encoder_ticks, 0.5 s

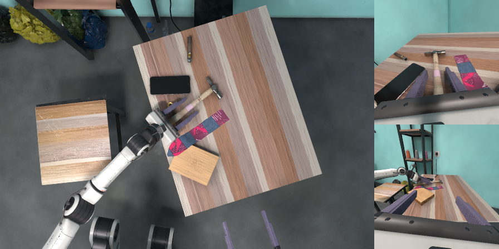R joints -15 35 66 129 -83 82 -19, 385 -414 772, 87 40 -29, 39 -92 -11, 128. L joints 67 -15 -46 32 -133 34 -11, 744 -169 622, 64 -58 -50, -67 -74 0, 58. Torso joints 26. Camera 615 -193 1933, 5 2 -100, 15 -99 -1
1879,2441,2799,3519,1098,2977,1828,128,2814,1879,1524,2412,531,2434,1918,58,26

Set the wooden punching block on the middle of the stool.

1927,2508,2619,3511,1013,2895,1853,128,2745,2043,1507,2800,436,2623,2111,58,26
